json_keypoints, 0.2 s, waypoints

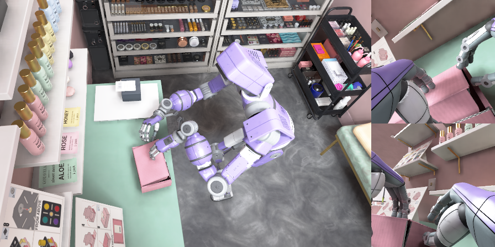R 554 21 926, 23 84 -49, 67 23 71, 22, tips 16 29 124, 21 66 125, 4 66 125, -13 67 122. L 512 100 928, 20 6 -98, -94 -28 -21, 66, tips 14 -6 124, 21 -88 125, 4 -88 125, -12 -88 122. Base. Camera 580 716 2180, -15 -52 -84, -98 15 8
{"right": {"points": [526.6, -79.9, 984.4, 540.0, 16.5, 911.2, 568.2, 26.2, 941.2], "thumb": [16.0, 29.0, 124.2], "index": [21.2, 66.2, 125.3], "middle": [3.8, 66.4, 125.1], "ring": [-12.9, 67.4, 121.8]}, "left": {"points": [487.4, 93.3, 1045.5, 471.4, 88.2, 919.1, 552.4, 112.1, 937.4], "thumb": [14.4, -6.4, 123.9], "index": [20.8, -87.5, 125.3], "middle": [3.6, -88.2, 125.5], "ring": [-12.4, -87.6, 121.5]}, "base": [0.0, 0.0, 0.000]}

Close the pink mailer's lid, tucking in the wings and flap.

{"right": {"points": [528.7, -103.8, 992.8, 540.3, -7.2, 919.3, 570.0, 2.2, 948.9], "thumb": [15.1, 27.8, 124.2], "index": [21.2, 66.2, 124.8], "middle": [3.7, 66.5, 125.3], "ring": [-12.9, 67.3, 121.8]}, "left": {"points": [487.6, 93.3, 1045.1, 471.6, 88.2, 918.7, 552.2, 112.1, 936.8], "thumb": [14.5, -6.2, 123.9], "index": [20.9, -87.3, 125.3], "middle": [3.5, -87.5, 125.6], "ring": [-12.9, -88.4, 121.2]}}
